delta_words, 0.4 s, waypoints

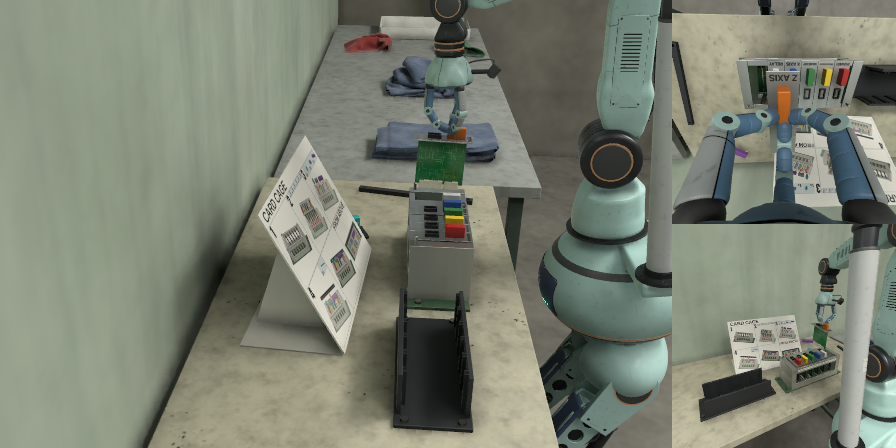R 237 507 1560, 6 100 -5, -56 -1 -83, 5, tips 0 -13 143, 10 7 143, -5 3 141. Base. Camera 1668, 0 42 91, 100 -1 0

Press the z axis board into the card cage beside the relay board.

R right 5 down 30 away 50 tipaway 0 open 40t501537468i462470444m532482467 B500500500
